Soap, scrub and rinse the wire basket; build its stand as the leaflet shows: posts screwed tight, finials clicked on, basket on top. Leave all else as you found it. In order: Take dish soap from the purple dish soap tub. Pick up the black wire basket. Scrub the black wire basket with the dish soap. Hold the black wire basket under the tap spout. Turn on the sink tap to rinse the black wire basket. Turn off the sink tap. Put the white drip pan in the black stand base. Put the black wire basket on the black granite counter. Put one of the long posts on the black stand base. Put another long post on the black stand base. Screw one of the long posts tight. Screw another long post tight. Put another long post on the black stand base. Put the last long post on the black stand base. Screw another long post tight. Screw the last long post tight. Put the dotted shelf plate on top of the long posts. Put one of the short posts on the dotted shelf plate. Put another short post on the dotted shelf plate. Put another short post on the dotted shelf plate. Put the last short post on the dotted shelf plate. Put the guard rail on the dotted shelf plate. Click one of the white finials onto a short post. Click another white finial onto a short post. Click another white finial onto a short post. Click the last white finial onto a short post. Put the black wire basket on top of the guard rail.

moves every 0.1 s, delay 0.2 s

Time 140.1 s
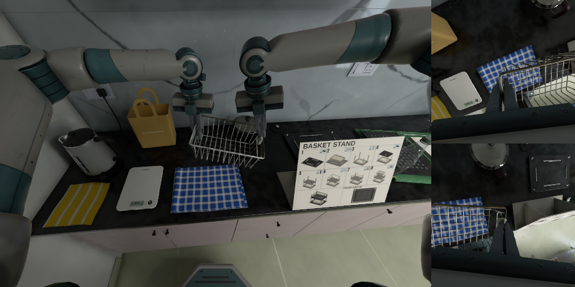C546 R538596350527596503594475479003e600515322 L480607359502600496598497482006e399535331 E500546

R491502445491499501500
R492502451492499501500
R498500477495500500500 L498499501
R503499506500500499500e499500500
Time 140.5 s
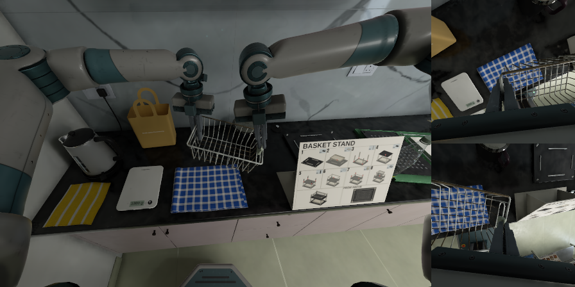C546 R535597335525597498595475482003e601515322 L480607359502600496598497479006e399535331 E500546

R508498528503501498500
R508498536505500498500
R504496529503495499500
R499494518500488499500
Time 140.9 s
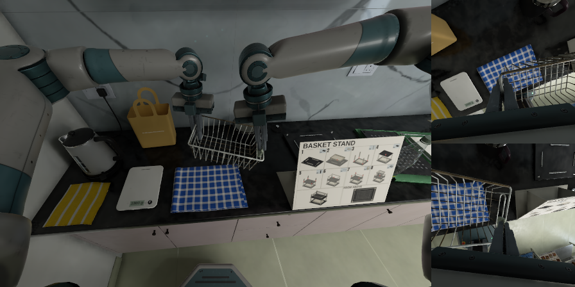C546 R537596339526597498595474482003e600515322 L480607360502600496599497483005e399534331 E500546

R494492509497481500500
R491491505495478500500
R490491504494476500500
R490492504493476500500
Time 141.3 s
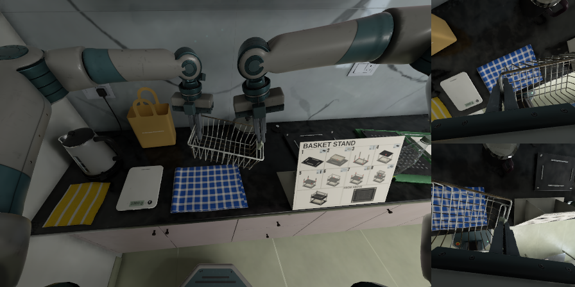C546 R536594344526596501596474499003e599515323 L479607359503600496598497481005e398535331 E500546

R490492504493476500500
R490492504493476500500e489501505
R491495503494476500500
R492498503494476499500
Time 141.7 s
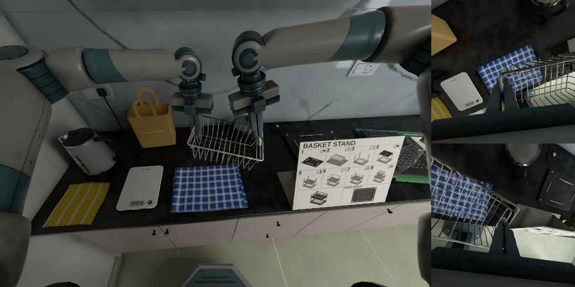C546 R532592346526597500593475527003e596516325 L479607359503600496598497481005e399535331 E500546

R494503503494476499500
R495507503493476499500
R496509504493476500500
R497510504493477500500
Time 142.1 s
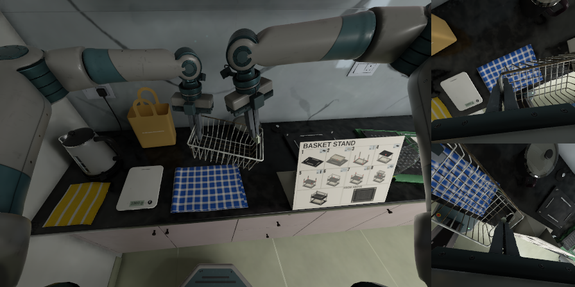C546 R530593348527596500582477553003e594517326 L480607359503600496598497481005e399535331 E500546

R498506502496483500500
R499503500
hold
hold
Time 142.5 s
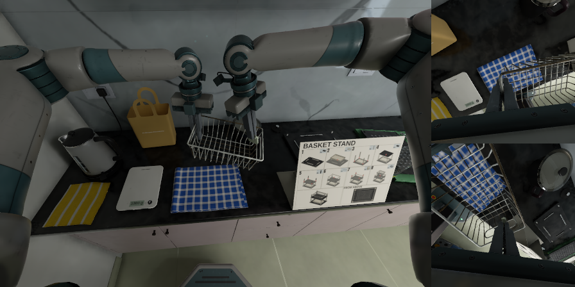C546 R529595349527596500568481570003e593521328 L479607359503600496598497481005e399535331 E500546

hold
hold
hold
hold
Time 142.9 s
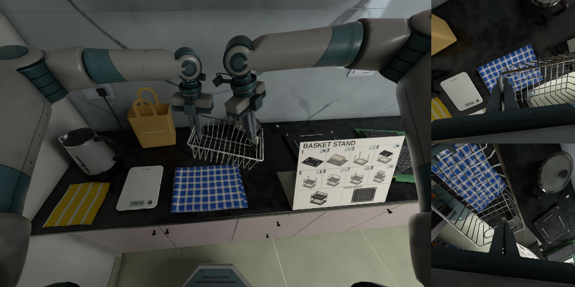C546 R529595349527596500568481571003e593521328 L479607359503600496598497481005e399535331 E500546

L501498499
hold
hold
hold
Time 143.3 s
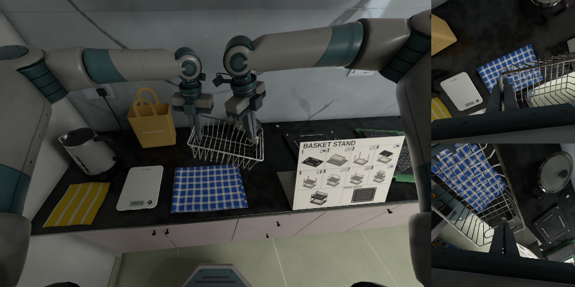C546 R529595349527596500568481571003e593521328 L480607359503600496598497481005e399535331 E500546

R499503500497492500500
R498506502495485500500
R497509503493478499500
R497510504494476499500e494509505
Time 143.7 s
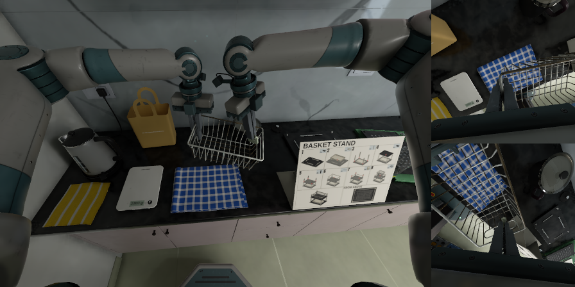C546 R529596349527596500563483576003e593522328 L480607359503600496598497481005e399535331 E500546

R497510503494476499500
R497511503494477500500
R500517500495480500500
R504525495496484500500
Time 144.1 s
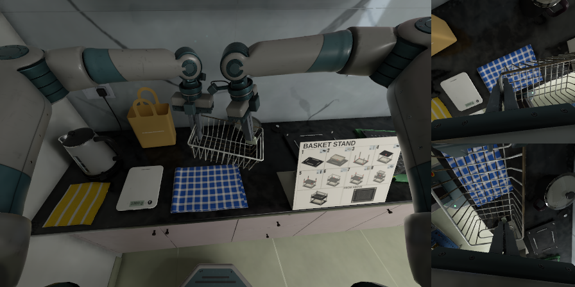C546 R528600351528596500540488591003e591525330 L480607359503600496598497481005e399535331 E500546

R506530483
R505529472499495500500
R500521458
R496511455e500503501
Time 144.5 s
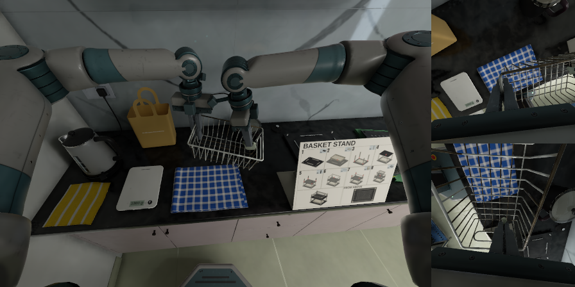C546 R529609347528596500527492596003e592530330 L480607359503600496598497481005e399535331 E500546

R498503479
R503499512
R508497540
R510497547
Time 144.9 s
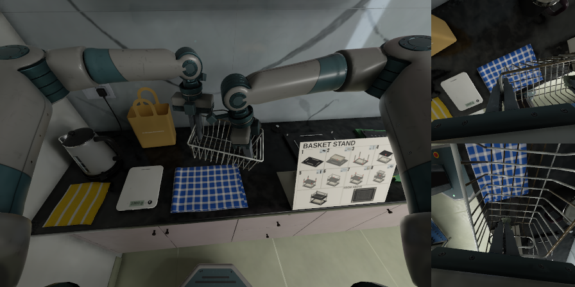C546 R529611340528596501526492596003e593531331 L480607360502600496598497481005e399535332 E500546

R505499520
R498500485501500500500
R492501457e496498501
R491501450e495496501
